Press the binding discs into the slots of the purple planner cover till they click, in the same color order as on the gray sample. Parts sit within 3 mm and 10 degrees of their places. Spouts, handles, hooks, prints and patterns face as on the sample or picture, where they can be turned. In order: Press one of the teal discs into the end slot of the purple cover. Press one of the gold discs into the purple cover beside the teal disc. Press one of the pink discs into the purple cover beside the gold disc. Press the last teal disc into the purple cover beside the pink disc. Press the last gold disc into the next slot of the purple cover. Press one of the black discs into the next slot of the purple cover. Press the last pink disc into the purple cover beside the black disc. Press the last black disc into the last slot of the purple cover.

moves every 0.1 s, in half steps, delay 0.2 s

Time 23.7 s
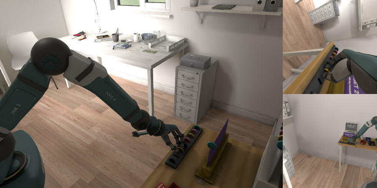C532 R531658391544584467560500580009t515535624i521559625m505559625e439543368

R503500501t500504500i500499500m500495500
R501500502t500501500m500500499
Rt501505498i500497499m500500499
R501498502t501510496i499494498m500498498
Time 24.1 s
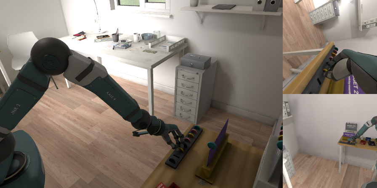C532 R531657391544584467560500580003t515537625i521556626m505555626e439543368

R500492500t501510496
R500482500i499493497m500495498
R502472499
R504458495
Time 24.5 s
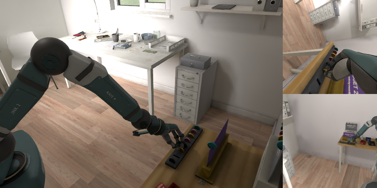C532 R531656391544584467560500580001t515539624i521556625m504556625e438542367

R507446492499500498500i500494498
R516432484497500495500
R526422476495500491500
R532418471494500490500
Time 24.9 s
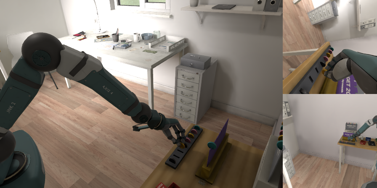C532 R532648391544583466560500580001t515539624i520555625m504555625e435539366

R536420466493500488500
R538424462490498487500
R542430460490498487500
R549442456489500485500
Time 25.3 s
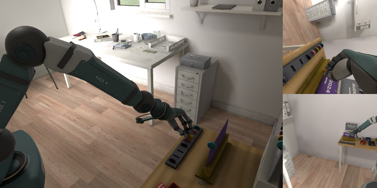C532 R539629384551578463560499580001t515539624i521555625m504555625e428533361

R554458453489500481500
R552486457489498481500
R540508466489498485500
R525520479491498489500
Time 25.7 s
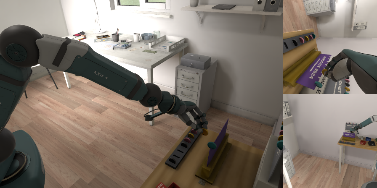C532 R549618376559569458559498581001t515539624i521555625m504555625e429533359

R510520490495498491500
R503512496
hold
hold
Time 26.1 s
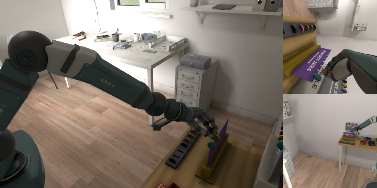C532 R555621371565561455558498582001t515539624i521555625m504555625e434537358

R500502500499500498500t500511496i500493497
R500506500494496494500i500492497
R497512499488492491500t500512496
R497514499485492486500
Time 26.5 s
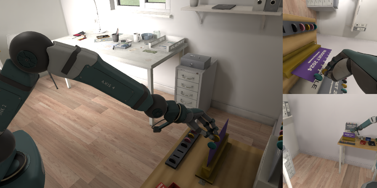C532 R555621371566560455557498582001t515539624i521555625m504555625e434537358

R497514499485492486500m500495498
R498512501491494491500
R500510500
R500510500
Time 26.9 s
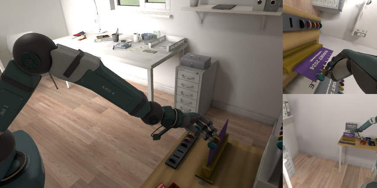C532 R555624371574548454552502585001t515539624i522555625m504555625e436538359

R500510500
R500510500
R500510500
R502510499500500500500
